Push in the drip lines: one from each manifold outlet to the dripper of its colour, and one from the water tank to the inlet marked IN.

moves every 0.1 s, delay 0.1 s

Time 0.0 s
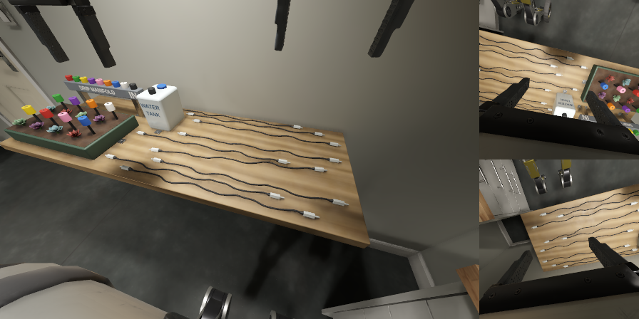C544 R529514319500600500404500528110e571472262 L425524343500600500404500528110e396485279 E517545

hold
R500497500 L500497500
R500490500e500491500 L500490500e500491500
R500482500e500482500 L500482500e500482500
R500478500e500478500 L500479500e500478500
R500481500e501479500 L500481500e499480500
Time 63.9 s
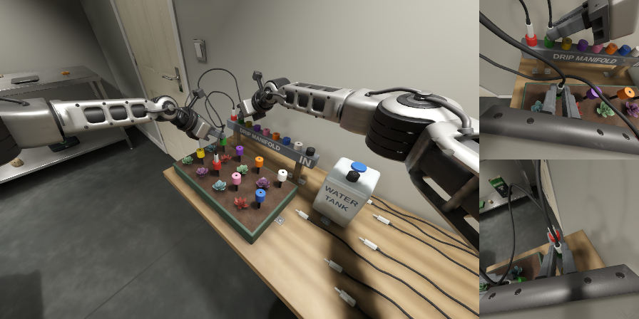C539 R501571405456563564582500557012e562531310 L485579381562564545558502419012e408529300 E500540

R501517499495499497500 L499516499496501502500
R501513499496500498500 L499512499
R501509500497500498500 L499509499497500502500
R500505500498500499500 L500505500498500501500
R500501500499500499500 L500501500499500500500
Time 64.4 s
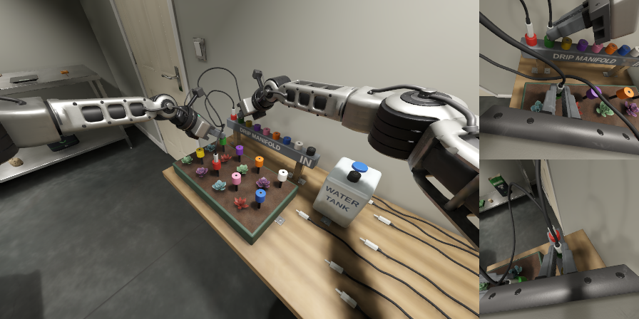C540 R501571404456564563582500557012e563530309 L485578380562564545558501418012e408529299 E500540

R500498501500500500500 L500498500500500499500e499495499
R500497501 L500497500
hold
hold
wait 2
R500497501501500501512 L500497500500500499512
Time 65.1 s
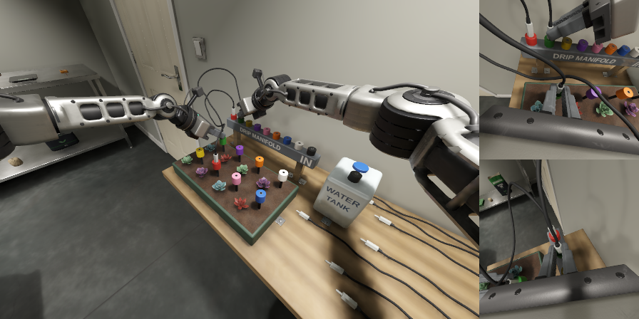C540 R501571404456565562582500558012e564530308 L485578379562565544558500418012e408527298 E500540

hold
hold
hold
R501500499 L499502499
R502497496 L497498497
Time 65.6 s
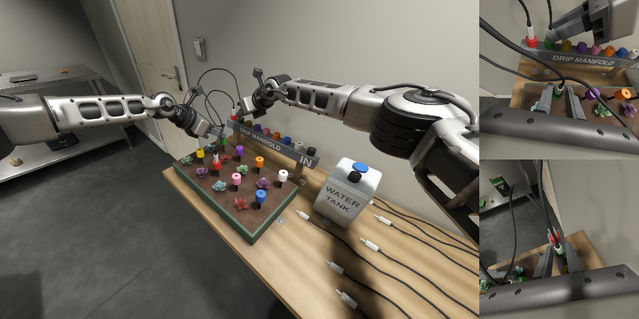C540 R501570404455564563582500558024e564530308 L485577379563564544558500418024e408527298 E500540

R505493493 L493494495
R508489488 L489489492
R512484483499499498500 L485483488500501501500
R514478477498498497500 L482477483499501503500
R516473471497496496500 L481472479498502505500
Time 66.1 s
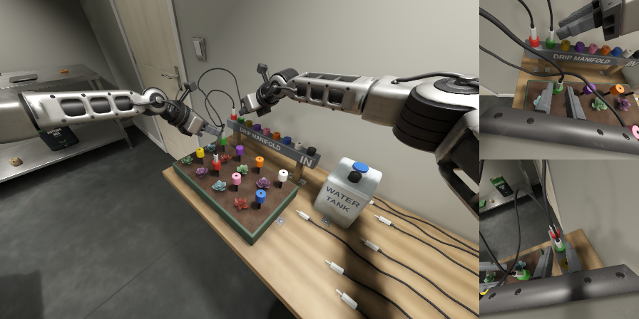C540 R505564398456565562581499558024e575522306 L479571375563565544557500418024e401523293 E500540

R518470466495494494500 L481469476496503507500
R519469463494493492500e525473484 L482468474495504509500
R519473461493492490500 L484470472495504510500
R519479458492490489500 L486475471495505511500
R519486456491489489500 L488482470494506512500
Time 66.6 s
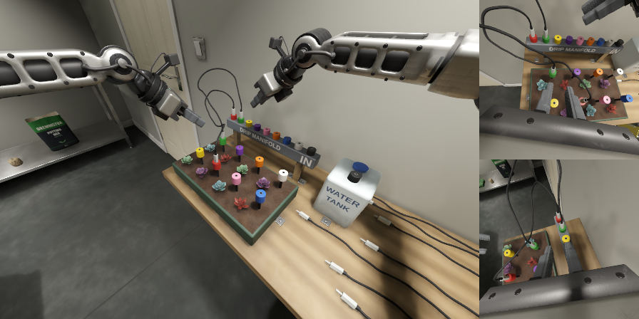C540 R515549379459576551574494567024e588510298 L470555361554576535552503415024e395511285 E500540

R519492455491489488500 L490488468494506513500
R519495454491489488500 L492491467493506514500e501481491
R519496453490488487500 L492492467493506514500
R519497453490488487500 L493492467493506514500
R519497454490488487500 L492493467493506514500
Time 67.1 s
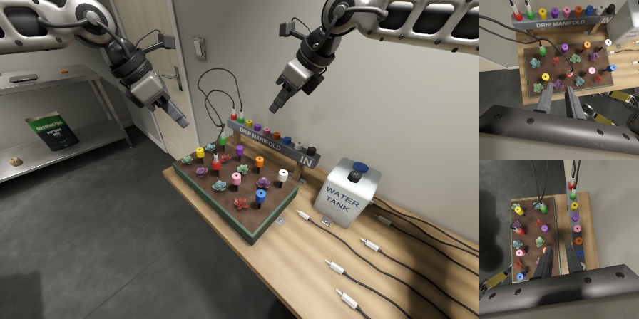C540 R526545355469590530557492582024e597504290 L465549344537591521542504409024e395502280 E500540

R520497453490488487500e510489486 L492492467493506514500
R520497453491488487500 L492491468494506513500
R521496453491489487500 L492491468494505513500
R520496455490489488500 L492492469494505513500
R518496459491489489500 L493492471494505513500e507485495
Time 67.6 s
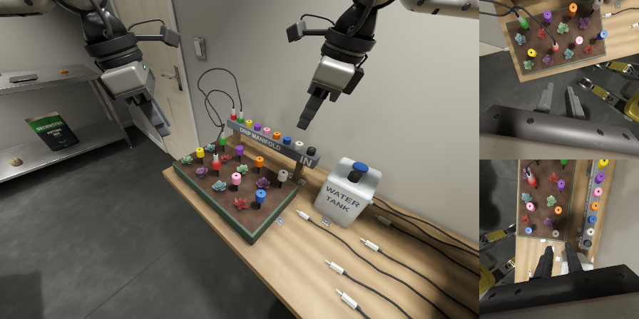C540 R536543333486598513539494592024e602500284 L461545328517598508532503405024e396497278 E500540

R514497467493491491500 L494493476495504510500e507487496
R510497477495494493500 L496495484496503507500
R505499488496497496500 L497498492
R502500495 L499500497499501501500
hold
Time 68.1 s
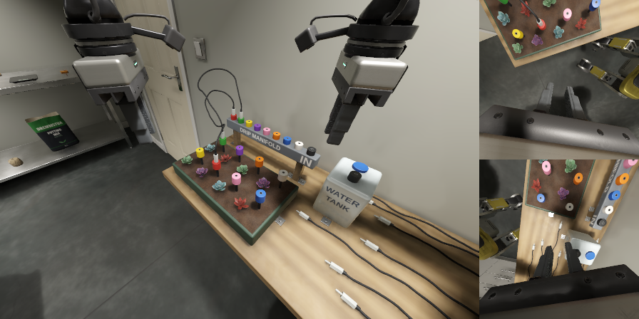C540 R543542317499600501526500597024e604499280 L458542317501600500526500403024e398492276 E500540

hold
hold
B500500498
B500500493
B500500484
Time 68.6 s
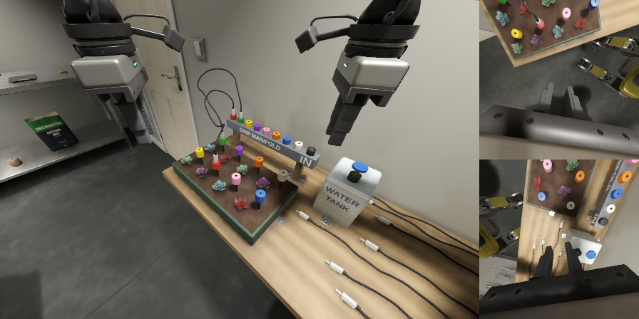C540 R543542317499600500526500597024e604499280 L458542317501600500525500403024e398492276 E500540

B500500475
R501500500 L501500500 B500500466
B500500458
L501500500 B500500450
B500500443
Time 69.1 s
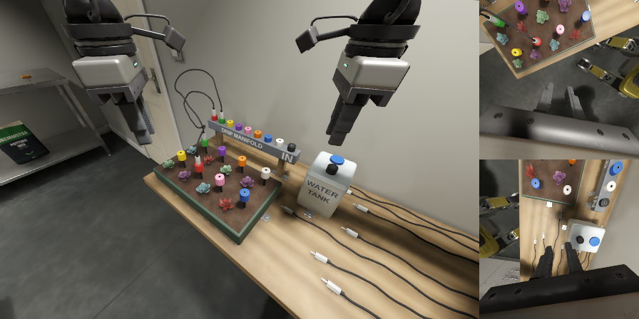C540 R543542317499600500526500597024e604499280 L458542317501600500525500403024e398492276 E500540

L501500501 B500500436
R501500500 B500500431
B500500426
B500500423
B500500420
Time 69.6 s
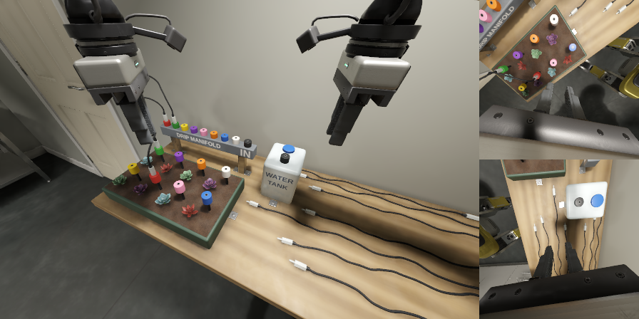C540 R543542317499600500526500597024e604499280 L458542317501600500525500403024e399492276 E500540

B500500418
B500500416
B500500416
B500500418
B500500420
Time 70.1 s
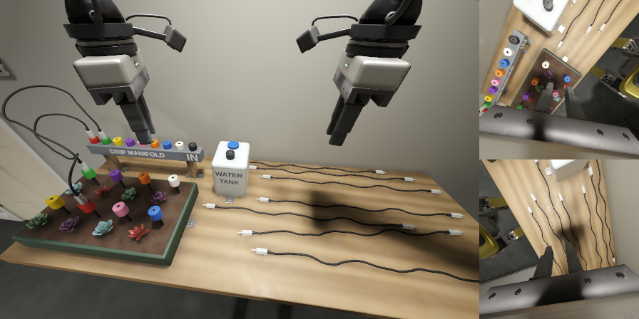C540 R543542317499600500526500597024e604499280 L458542317501600500525500403024e399492276 E500540

B500500423
B500500427
B500500432
B500500438
B500500445
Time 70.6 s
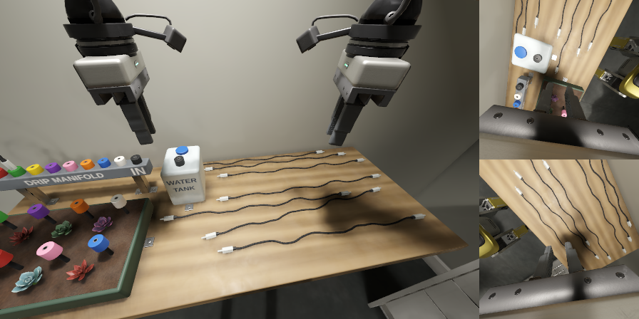C540 R543542317499600500526500597024e604499280 L458542317501600500525500403024e399492276 E500540

B500500452
R499500500 B500500459
B500500467
L499500499 B500500476
B500500485
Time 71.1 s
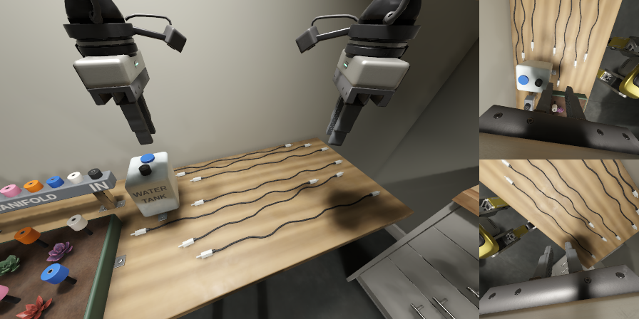C540 R543542317499600500526500597024e604499281 L458542317501600500525500403024e398492275 E500540

R499500500
L499500500
hold
hold
hold
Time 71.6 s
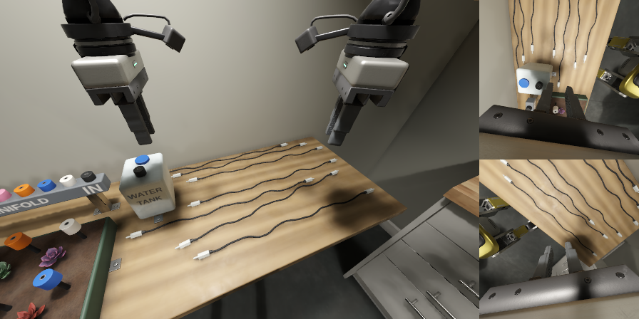C540 R543542317499600500526500597024e604499280 L458542317501600500525500403024e398492276 E500540

R505503502500499499496 L501503498500500501496
R510508504500497497500 L503508496499500503500
R520515507500494493500 L507515492498499507500
R529522509501491490500 L510522489497499509500
R536527512501490488500 L511527487496498511500
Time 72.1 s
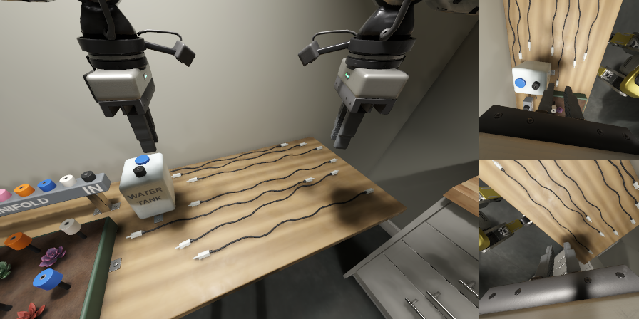C540 R551548320508600501518497598020e606502280 L460548314492600497526499404020e402491279 E500540

R540529514501489487500 L512529485496498513500
R541530515501488486500e509511497 L513530484496498513500
R542530515501487486500e508510496 L513531484496499513500
R541530515501487486500 L513530484496499513500
R541530515501488486500 L513530484496498513500e540501518
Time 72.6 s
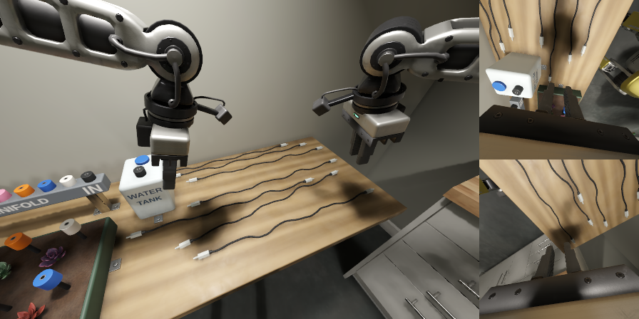C540 R572564328532595507494494600020e611508279 L467564306469594489529499404020e419490290 E500540

R541529515501488486500 L513529484496498513500
R540529515501488486500 L513530484496498512500
R539530515501489487500 L512530485496499511500
R536530515501490488500 L512530486497499511500
R533531513501491490500 L512531486497499510500
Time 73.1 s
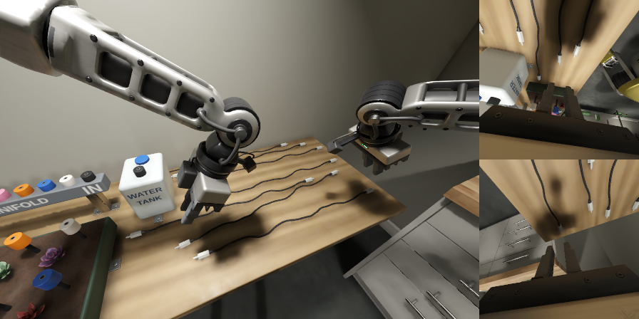C540 R593580336551584517473497596020e615516277 L474580297449584482532499405020e441496299 E500540

R530532511501492491500 L511532488498499508500
R526530510501494493500e505519499 L509530490498499506500
R521525508501495495500e503516500 L507526492499499504500
R515518506501497496500e502512500 L505519494499499503500
R509511504501498498500 L503512496
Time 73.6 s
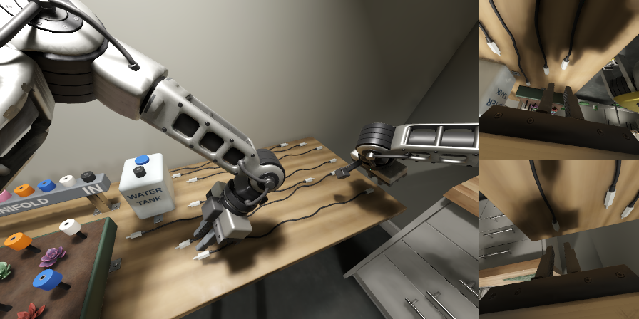C540 R606594341559577524462500593020e617524277 L478594292440577478534500406020e455507304 E500540

R504505501 L502505498
hold
hold
hold
R500503501 L499503501
R500508501500501499500 L498508501
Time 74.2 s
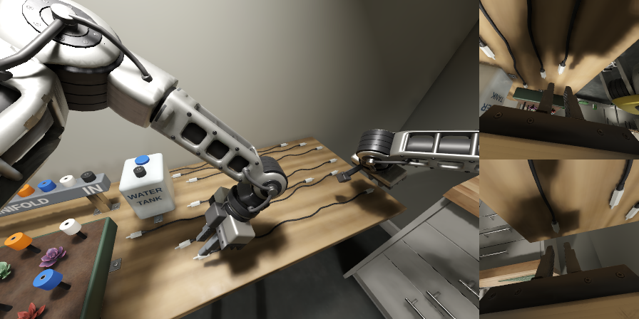C540 R607596341559577525462500592020e617525277 L479596292440577478534500406020e456509304 E500540

R499515500500503499500 L497514501
R499519500500504500500 L497519502500500501500
R500519500500503500500 L498520502
R500517500500502500500 L499517501
R499514500 L499513501e497515504
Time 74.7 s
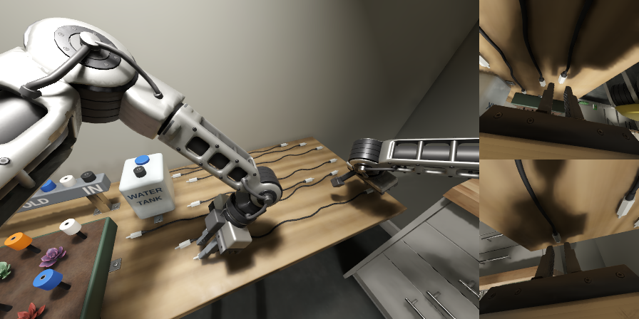C540 R607604341561576522466500594020e614529281 L478604292439576478535500406020e457515305 E500540

R500510500 L499510500e494514504
R500507500 L500507500e497508502
R500504500 L500504500e499504501
hold
L500502500
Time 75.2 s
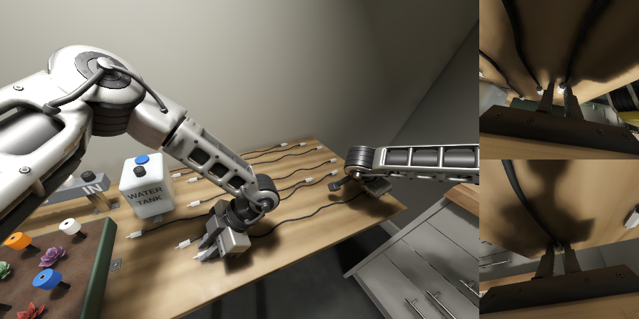C540 R607608342561576522467500594020e614530282 L477608293439576478534500406020e456519307 E500540

hold
R500502500500500500480 L500502500500500500480
hold
R500502500
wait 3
R499498500 L501498501
R498493499 L502493501
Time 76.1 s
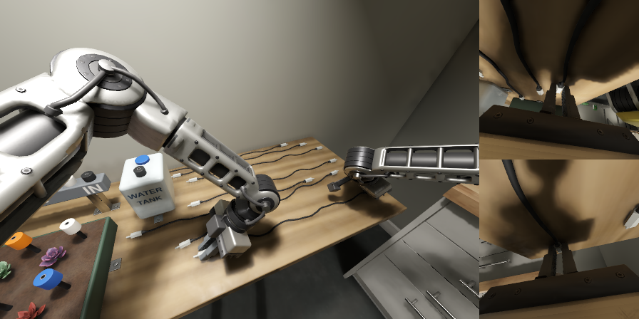C540 R607608342561576522467500594012e614530282 L477608293439576478535500406012e456519307 E500540

R496483499 L503483501500500499500
R494475497500501501500 L504475502
R490471496500502504500 L503471504501500497500
R487470495499503507500 L501470505502500494500
R482471494499504511500 L496471506503501489500
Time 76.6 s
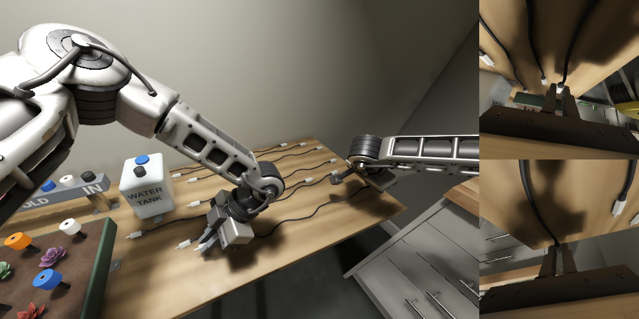C540 R604598340559578521468499595012e615526279 L479598294441578478534500406012e453513305 E500540

R479472493499506514500 L492472508504501486500
R477473492499507517500 L490473509505501484500
R476473491499507518500 L489473509505501484500
R473473490499507518500 L490473510505501484500
R470474490499508518500 L490474511505501483500e452487478
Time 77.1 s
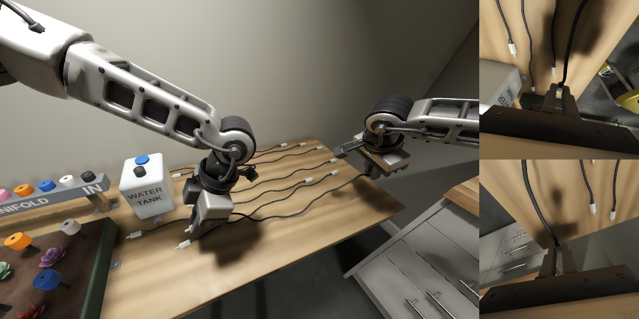C540 R592582336536592514480493598012e619521273 L474582298465593487532499405012e427498298 E500540

R468475489499508518500e502491494 L490475512505501483500
R466474488500507518500 L491474513506501483500
R464474488500507518500 L491474513506501483500
R464475488499508518500 L491474513505501483500
R464474488499508518500 L491474513505501484500
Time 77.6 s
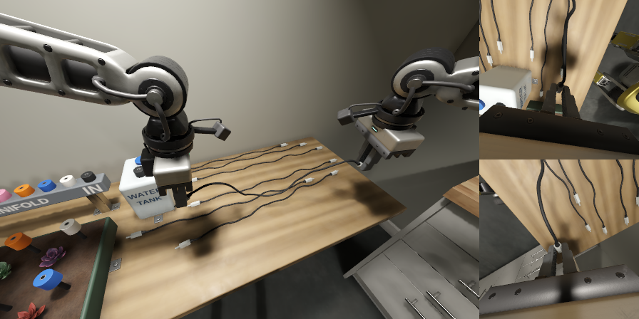C540 R574568329505599510497490599012e620518271 L469568305496600498530499405012e402498284 E500540

R464473488499507519500 L492474513505501484500
R464473488499507519500 L492474513505501483500
R464473489499507518500 L491473514505501483500
R464473489499507518500e501495496 L491472514506501483500
R464473489499507518500e502496495 L491473513506501483500
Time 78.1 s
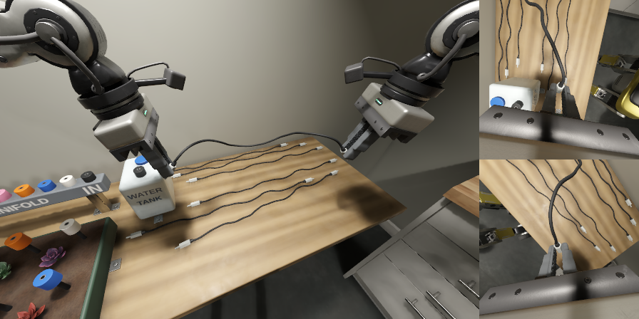C540 R554553323473596510514493599012e620516269 L465553312527596507528499404012e386506271 E500540

R467474489500507517500e501497496 L492474511505501484500
R471477491500506515500e501498497 L493477511504501486500
R479483494499504511500 L495483508503501490500
R487490496499502507500 L497490505502500494500
R494496498500501504500 L499496502
